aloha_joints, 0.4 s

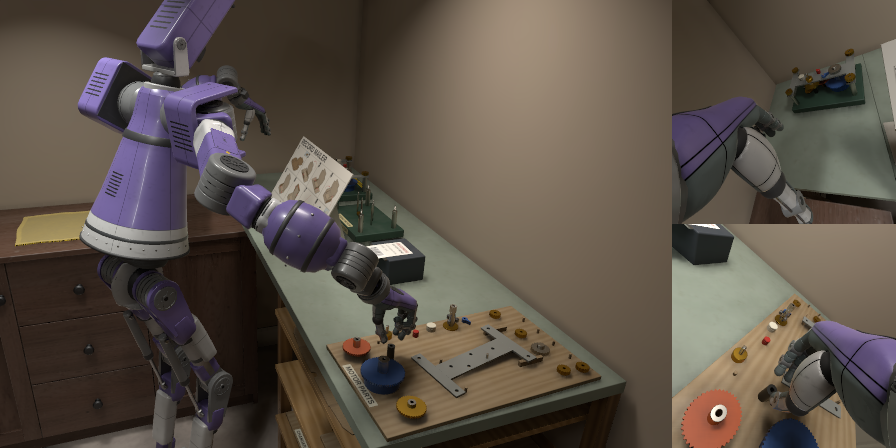R joints 111 131 -120 65 136 -44 -70, 39 -721 71, 4 -2 -100, 94 -34 4, 21, tips 15 29 124, 24 65 125, 6 65 126, -10 40 66. L joints 69 43 -41 117 44 -99 48, 496 175 245, 0 0 -100, -100 0 0, 96, tips 15 12 123, 21 -106 124, 4 -106 125, -13 -107 122. Torso joints 512. Base. Camera -791 -1219 725, 72 57 -39, 63 -77 4
[1.203, 0.743, -0.709, 2.038, 0.775, -1.724, 0.835, 1.00, 0.015, 0.012, 0.123, 0.021, -0.106, 0.124, 0.004, -0.106, 0.125, -0.013, -0.107, 0.122, 1.945, 2.286, -2.094, 1.142, 2.378, -0.766, -1.223, 0.22, 0.015, 0.029, 0.124, 0.024, 0.065, 0.125, 0.006, 0.065, 0.126, -0.010, 0.040, 0.066, 0.512, 0.000, 0.000, 0.000]

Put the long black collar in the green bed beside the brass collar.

[1.202, 0.744, -0.709, 2.038, 0.775, -1.724, 0.835, 1.00, 0.015, 0.012, 0.123, 0.021, -0.106, 0.124, 0.004, -0.106, 0.125, -0.013, -0.107, 0.122, 2.060, 2.275, -2.184, 1.070, 2.366, -0.762, -1.276, 0.22, 0.015, 0.028, 0.124, 0.023, 0.064, 0.125, 0.006, 0.064, 0.126, -0.010, 0.040, 0.066, 0.512, 0.000, 0.000, 0.000]
